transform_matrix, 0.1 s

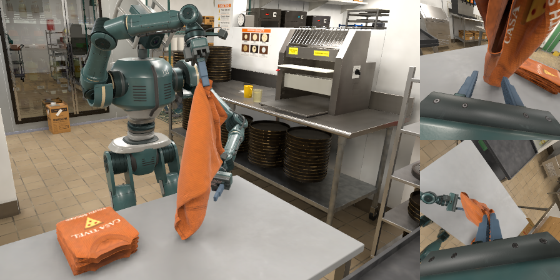R 588 -36 513, 43 0 -90, 83 -41 39, 4. L 573 -11 118, 57 -79 -23, -81 -59 0, 52. Base. Camera 1443 -591 675, -79 53 -32, 55 83 2
right matrix: 0.371 0.825 0.426 0.588 0.913 -0.409 -0.003 -0.036 0.171 0.390 -0.905 0.513; gripper: 0.004
left matrix: 0.133 -0.809 0.573 0.573 -0.185 -0.588 -0.787 -0.011 0.974 -0.001 -0.228 0.118; gripper: 0.052
base: 0.000 0.000 0.000

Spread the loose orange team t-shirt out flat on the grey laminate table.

right matrix: 0.372 0.825 0.426 0.588 0.912 -0.410 -0.003 -0.036 0.172 0.390 -0.905 0.514; gripper: 0.001
left matrix: 0.132 -0.808 0.574 0.586 -0.186 -0.589 -0.786 -0.029 0.974 -0.003 -0.228 0.112; gripper: 0.048
